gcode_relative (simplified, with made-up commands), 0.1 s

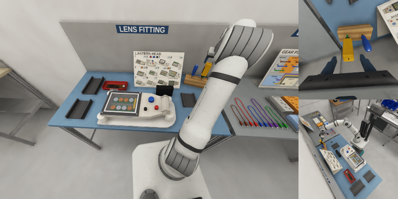R 609 -412 239, 37 -21 -90, 49 87 0, 70. Base. Head -8 51. Camera -1 139 641, 62 -9 -78, -14 -99 0

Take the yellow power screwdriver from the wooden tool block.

G91 G1 X4.0 Y-1.9 Z-6.8 A0.0 B0.0 C0.0 S56.0
